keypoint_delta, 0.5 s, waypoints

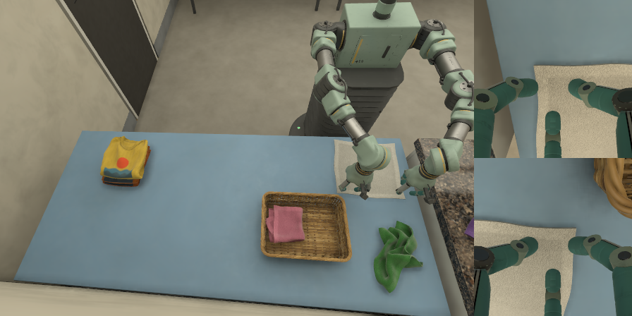R 389 966 406, 0 100 0, -82 0 58, 37, tips 0 -26 146, 23 13 146, -23 13 146. L 597 965 385, 0 100 0, -91 0 -42, 37, tips 0 27 146, 23 -13 147, -23 -14 147. Base. Camera 1835, -6 87 49, 100 7 0

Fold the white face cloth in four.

R496543497501500495496500503t500500500i500500500m500500500 L497543492504499501496500497t500500501i500500500m500501500 B500500500
